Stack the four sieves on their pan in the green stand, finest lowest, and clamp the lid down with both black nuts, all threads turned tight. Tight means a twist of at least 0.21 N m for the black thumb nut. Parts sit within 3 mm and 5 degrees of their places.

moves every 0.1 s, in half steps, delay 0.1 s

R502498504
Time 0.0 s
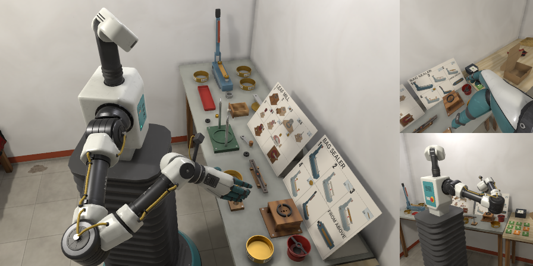C540 R526703436548566558577501436097t515488623i521606624m504606625r487607622l472604602e429687369

hold
Ri501500500r500489501l500498501
Ri502500500m501500500r500458494l502476507
Rm502500500r502436467l506446496
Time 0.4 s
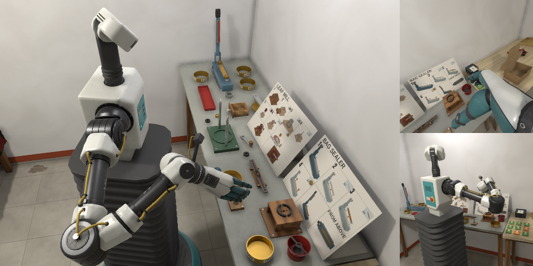C540 R526703435548566558577501436097t515488623i522605624m504606625r487592623l472599605e429687369

Rm502500500r503448447l507438468
Ri501500500r502476454l504461454
Rr501496475l502487462
Rr500500493l500501483
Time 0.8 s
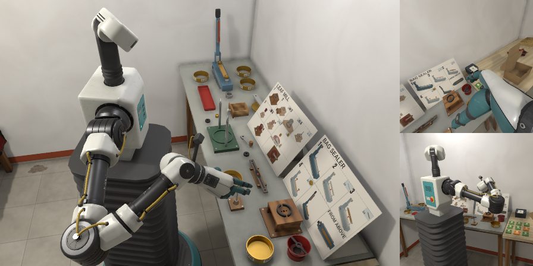C540 R526703435548566558577501436097t515488623i524605624m506606625r490540570l478539566e429687369

Rt500501500i500499500m500499500r500500497l501500495
R504500505505502502500t500512501i500485501m500488500l501500498
R508504503511504504500i500485501r500500499
R510506502518506507500t500514501i500487500m500488500l500500499
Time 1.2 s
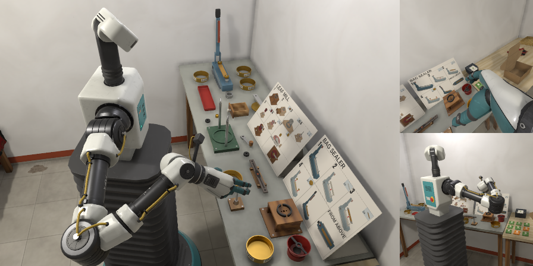C540 R526704435548564560576504435084t515497624i524593626m506597625r490540567l479539560e429688370

R509506501520506507500t500512500i500489500m500488500
R511508500525508509500t500513500i500488500m500488500
R513514499531510511500t500513500i500488500m500488500
R513516499536512513500t500512500i500488500m500488500
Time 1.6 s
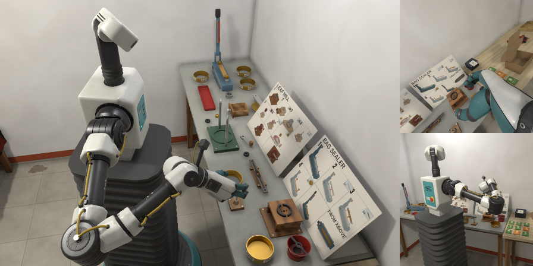C540 R528706435547556568572519433055t515512624i524579625m506583625r490540566l479539560e428689370

R512516497539512514500t500510500i500488500m500488500
R511514495536512513500t500509500i500488500m500488500
R511514495536512513500t500509500i500495500m500488500
R511514495536514513500t500510500i500495500m500495500
